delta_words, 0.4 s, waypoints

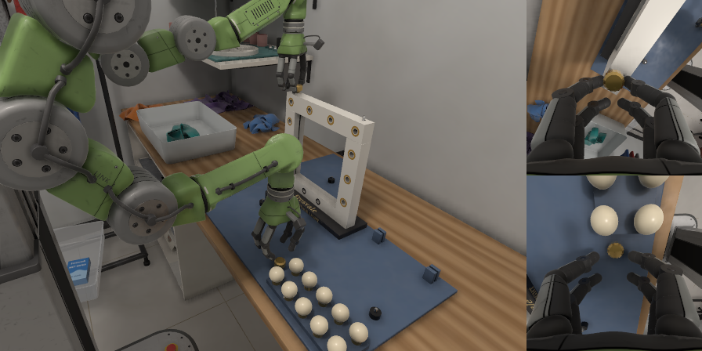R 46 549 612, 0 100 0, -85 0 -52, 40, tips 19 -28 147, 18 28 147, -18 27 147, -18 -28 146. L 90 255 993, 2 100 -2, -48 0 -88, 22, tips 19 18 147, 18 -20 147, -18 -13 145, -18 13 145. Base. Camera 1391, 1 50 87, 100 -2 0

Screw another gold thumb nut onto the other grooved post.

R left 2 down 11 away 1 tipaway 0 open 1t500500500i500500500m500500500r500500501 L down 1 tipaway 0 close 15t500498499i501503499m500496501r500504501 B500500500
